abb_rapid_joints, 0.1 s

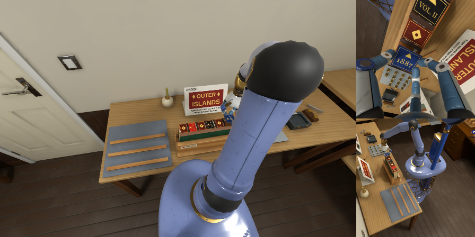R joints 24 14 -7 115 2 51 -30, 396 -194 1032, -1 1 -100, 100 -4 -1, 39, tips 0 -55 147, 12 7 147, -12 8 146. Torso joints 581. Base. Head -10 54. Camera 12 138 1596, 58 -10 -81, -18 -98 0
MoveAbsJ [24.0,14.1,-6.9,115.2,2.3,51.3,-30.0], vmax, fine, tool0;
g_MoveTo 39.3;
Set_thumb [0.0,-54.9,146.5];
Set_index [12.0,7.5,146.8];
Set_middle [-11.7,7.6,146.5];
Set_torso [581.4];
Set_base [0.0,0.0,0.0];
Set_head [-10.1,53.9];

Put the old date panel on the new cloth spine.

MoveAbsJ [24.1,14.1,-6.9,115.7,2.3,50.7,-30.1], vmax, fine, tool0;
g_MoveTo 24.7;
Set_thumb [0.0,-51.6,146.6];
Set_index [11.3,4.9,146.1];
Set_middle [-11.8,5.0,146.1];
Set_base [0.1,0.0,0.0];
